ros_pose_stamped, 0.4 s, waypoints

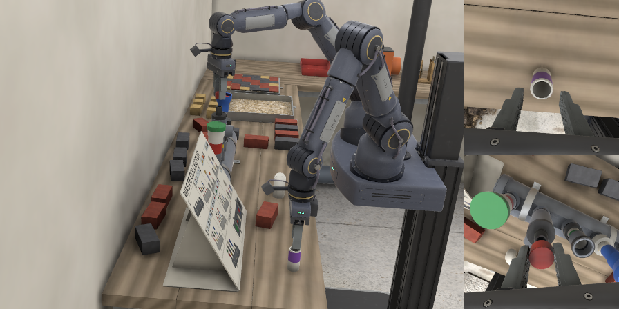R 560 -8 334, 0 0 -100, 50 -86 0, 28. L 307 454 93, 0 0 -100, 0 -100 0, 44. Base. Camera 415 1753 859, 5 -92 -38, -100 -7 5
right_pose: {position: {x: 0.5601, y: -0.0084, z: 0.3339}, orientation: {x: -0.966, y: -0.260, z: 0.000, w: 0.001}}
right_gripper: {position: 0.0278}
left_pose: {position: {x: 0.3067, y: 0.4541, z: 0.0929}, orientation: {x: -1.000, y: 0.000, z: -0.001, w: 0.001}}
left_gripper: {position: 0.0436}
base: {forward: 0.0000, left: 0.0000, turn_left: 0.000}

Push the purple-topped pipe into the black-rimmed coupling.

right_pose: {position: {x: 0.5589, y: -0.0070, z: 0.3057}, orientation: {x: -0.966, y: -0.260, z: 0.000, w: 0.000}}
right_gripper: {position: 0.0012}
left_pose: {position: {x: 0.3072, y: 0.4546, z: 0.0509}, orientation: {x: -1.000, y: 0.000, z: -0.001, w: 0.001}}
base: {forward: -0.0001, left: 0.0001, turn_left: 0.000}
